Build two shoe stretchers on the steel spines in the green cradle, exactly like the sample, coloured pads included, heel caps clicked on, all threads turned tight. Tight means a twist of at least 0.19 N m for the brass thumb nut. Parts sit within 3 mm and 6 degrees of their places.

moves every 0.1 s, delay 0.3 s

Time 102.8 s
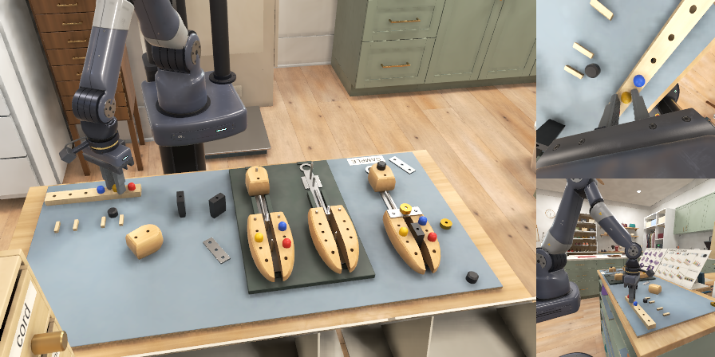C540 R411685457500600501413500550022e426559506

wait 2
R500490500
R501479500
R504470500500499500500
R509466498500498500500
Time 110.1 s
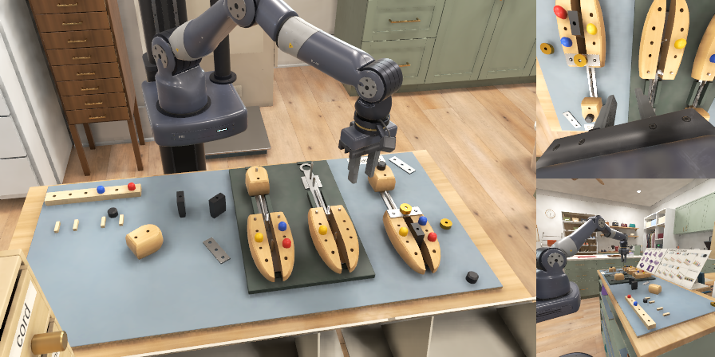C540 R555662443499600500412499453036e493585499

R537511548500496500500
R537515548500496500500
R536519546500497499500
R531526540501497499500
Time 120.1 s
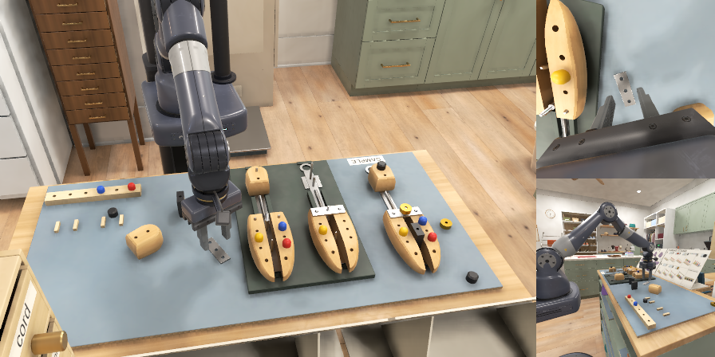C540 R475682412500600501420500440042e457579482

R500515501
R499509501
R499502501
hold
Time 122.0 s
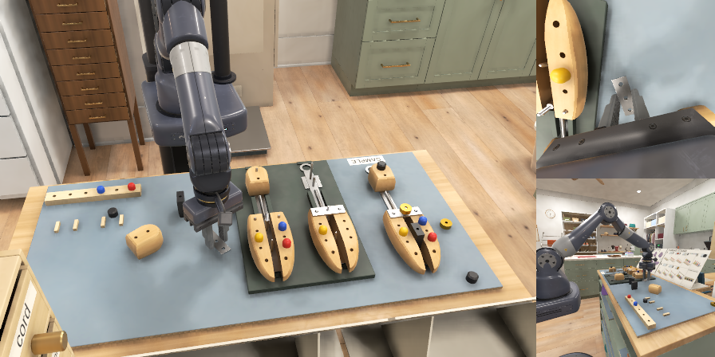C540 R476681413500600501423500436024e457578483

R540485519500454500500
R535501517500459500500
R527512514501467500500
R516517509501480500500
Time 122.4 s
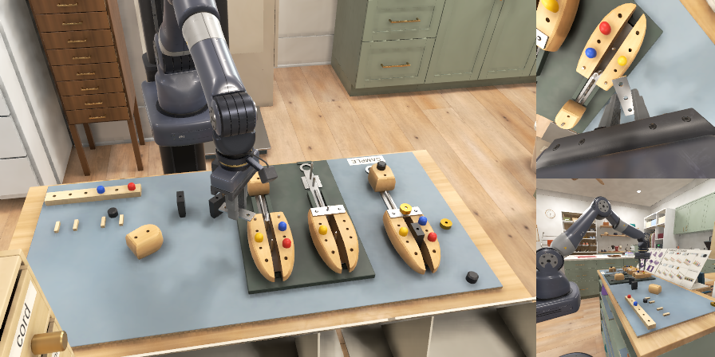C540 R489665418500600500464500407024e462571491

R508516505500490499500
R502509502
hold
hold
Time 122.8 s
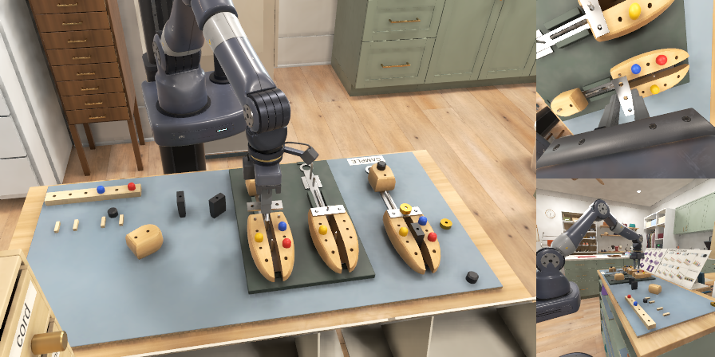C540 R502670424499600501514501401024e468573492

hold
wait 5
R499501501500499501500
R498502501
R499505501
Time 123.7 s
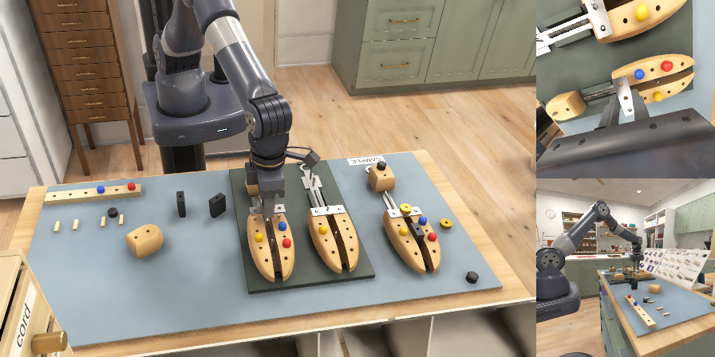C540 R502671424500600501515501401024e468573492

R499507501499500500500
R499511501
R499512501
R499508501
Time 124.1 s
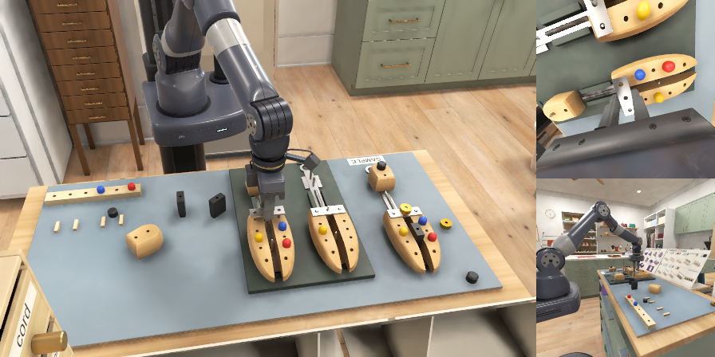C540 R502674424499600501516501401024e469574492

hold
hold
R499500501500500500510
R499500501500500500508
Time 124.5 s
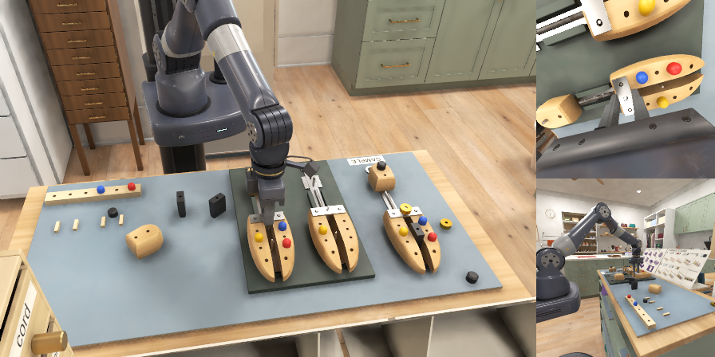C540 R502677425499600500516500401024e470575491

hold
hold
hold
hold
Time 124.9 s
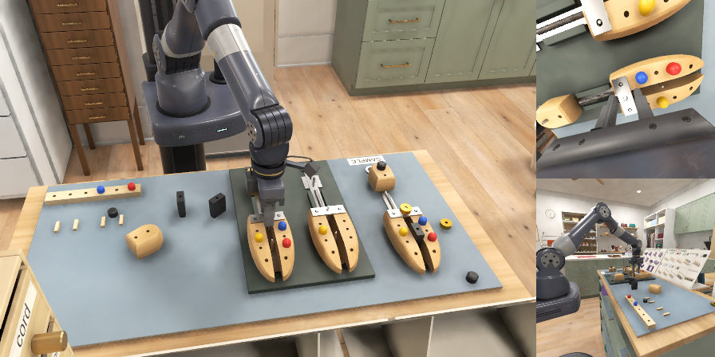C540 R502677425499600500516501401032e470575491

R499490501
R498479501
R493471502500501500500
R485471505500504500500
R471475509500508500500
R457480513500511499497
R446489517500513499500
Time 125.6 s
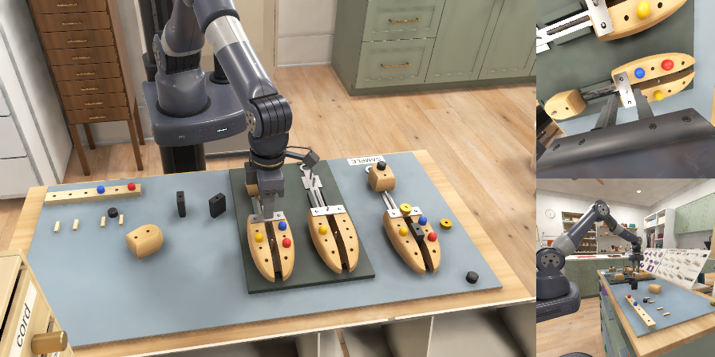C540 R501670425499600500515501401032e468572493

R441496519500514500500
R441499518500515501500
R441500518500515500500
R441500519501515500500
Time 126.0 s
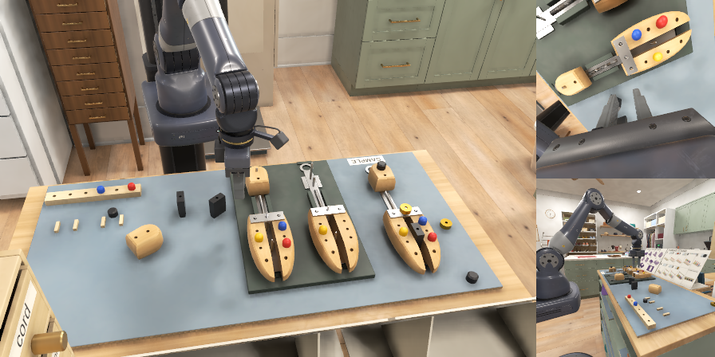C540 R484662430500600500500500400029e458563501

R439499519501515500497
R439499518500515501500
R440500518500515501500
R440501519500515501500
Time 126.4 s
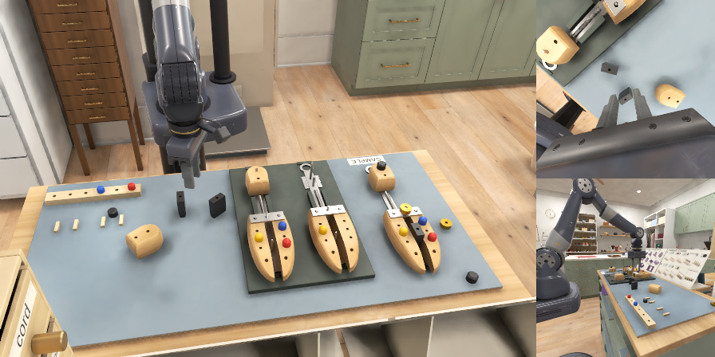C540 R458662438500600501477501403029e446556508

R440503518500515500500
R441509518500515500500
R443516517500514501500
R451523514500512501500
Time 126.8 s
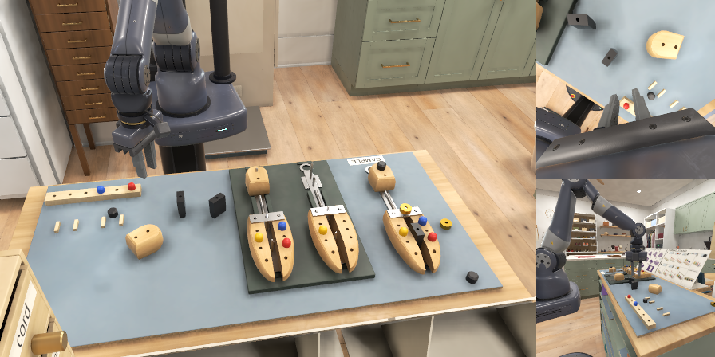C540 R429662447500600500453500412026e435553516

R462529511500510501500
R476527507500506501500
R490520503500502500500
R497511501500501500500
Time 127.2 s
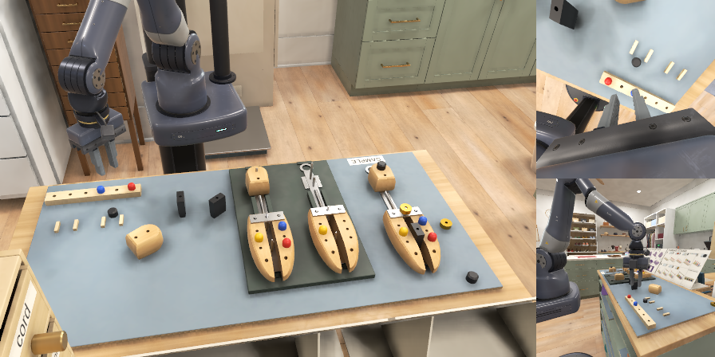C540 R406670454501600500437501423026e426555513

hold
hold
hold
hold
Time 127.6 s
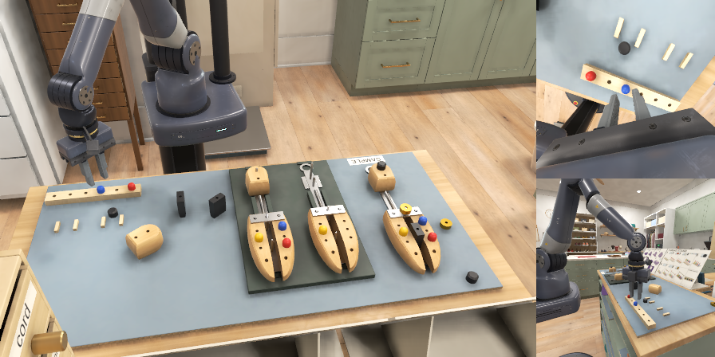C540 R402677455501600500433501426026e423557510

hold
R501500500
R501500499
hold
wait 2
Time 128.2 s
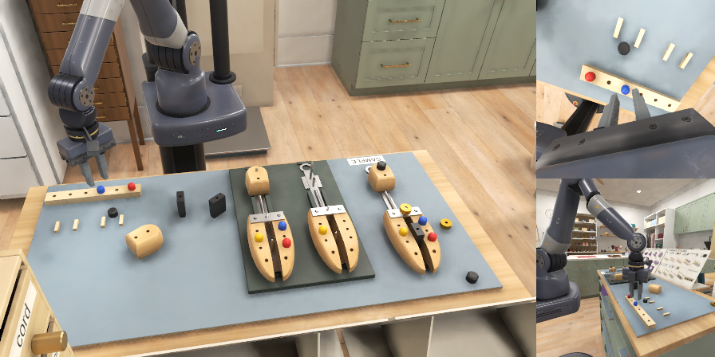C540 R402677455500600500433500426026e423557510

R500507501
R500515501
R500518501
R500516500
R500509500
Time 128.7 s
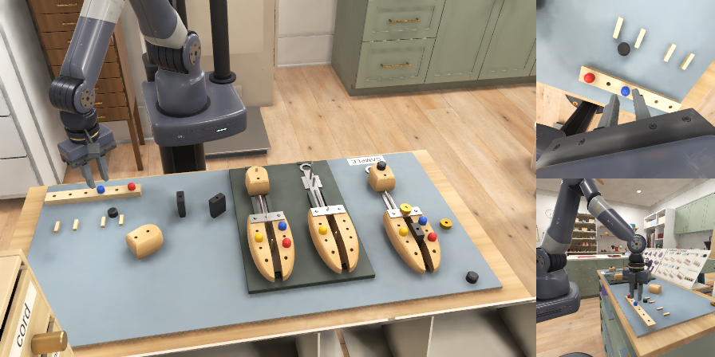C540 R402680455501600500433501425026e423557509

hold
R500500501
R500500501500500500485
hold
